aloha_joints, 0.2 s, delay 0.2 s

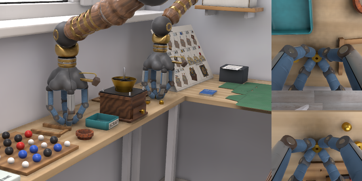R joints 52 63 -132 97 53 -56 29, 512 -223 18, 1 3 -100, 79 61 2, 16, tips 0 -17 178, 18 0 178, -1 18 178, -17 0 178. L joints 45 47 -97 68 52 -69 -19, 679 247 17, 0 -3 -100, -62 79 -2, 16, tips 0 18 177, 18 1 178, 0 -17 178, -18 -1 177. Torso joints 544. Camera 7 1529 461, 32 -92 -23, -94 -33 4
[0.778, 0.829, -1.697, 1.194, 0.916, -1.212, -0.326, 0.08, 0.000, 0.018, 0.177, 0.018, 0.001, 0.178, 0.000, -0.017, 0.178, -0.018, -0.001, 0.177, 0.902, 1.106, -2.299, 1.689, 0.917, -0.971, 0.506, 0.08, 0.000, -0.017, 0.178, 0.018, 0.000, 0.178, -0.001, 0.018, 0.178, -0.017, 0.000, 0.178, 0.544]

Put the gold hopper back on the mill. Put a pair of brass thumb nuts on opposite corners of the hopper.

[0.821, 0.873, -1.715, 1.334, 0.937, -1.296, -0.351, 0.00, 0.000, 0.004, 0.169, -0.004, 0.000, 0.164, 0.000, 0.005, 0.164, 0.003, 0.000, 0.166, 0.911, 1.141, -2.256, 1.807, 0.910, -1.050, 0.646, 0.00, 0.000, -0.003, 0.170, -0.004, 0.001, 0.165, 0.001, -0.004, 0.165, 0.005, 0.000, 0.165, 0.544]
